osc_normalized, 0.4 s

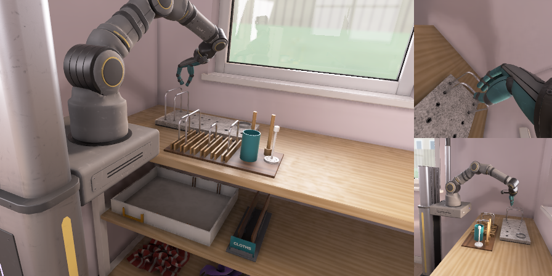R 559 25 182, 9 13 -99, 3 99 13, 11, tips 12 27 104, 18 50 104, 3 52 105. Base. Camera -438 -476 388, 87 34 -37, 39 -92 6

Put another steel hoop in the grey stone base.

[-0.435, -0.322, 0.008, -0.003, 0.025, 0.024, 0.72, 0.000, 0.000, 0.000, 0.000, 0.000, 0.000, 0.000, 0.000, 0.000, 0.000, 0.000, 0.000]
